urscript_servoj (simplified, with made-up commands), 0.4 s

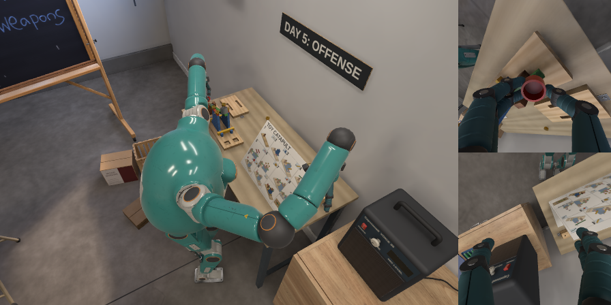R joints 128 71 -79 86 118 -110 -42, 453 -239 429, 0 0 -100, 0 100 0, 126, tips 0 -75 146, 12 74 147, -12 74 147. L joints 46 109 -126 48 13 85 -27, 90 733 102, 16 -41 -90, 44 85 -31, 27, tips 0 23 145, 12 -22 146, -12 -22 146. Torso joints 464. Base. Camera 105 -731 1204, 6 66 -75, 100 -9 -1
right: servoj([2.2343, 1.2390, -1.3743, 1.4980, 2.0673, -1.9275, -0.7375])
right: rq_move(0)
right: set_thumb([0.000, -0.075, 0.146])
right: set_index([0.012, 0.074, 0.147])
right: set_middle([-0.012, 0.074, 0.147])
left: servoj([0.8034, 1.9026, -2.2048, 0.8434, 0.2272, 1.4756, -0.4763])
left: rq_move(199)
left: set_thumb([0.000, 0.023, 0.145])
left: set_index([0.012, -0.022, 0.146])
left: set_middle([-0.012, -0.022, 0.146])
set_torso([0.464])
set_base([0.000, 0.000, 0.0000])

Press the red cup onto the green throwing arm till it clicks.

left: servoj([0.8059, 1.9013, -2.1976, 0.8774, 0.2219, 1.4390, -0.4762])
left: rq_move(230)
left: set_thumb([0.000, -0.005, 0.132])
left: set_index([0.012, 0.001, 0.138])
left: set_middle([-0.012, 0.001, 0.138])
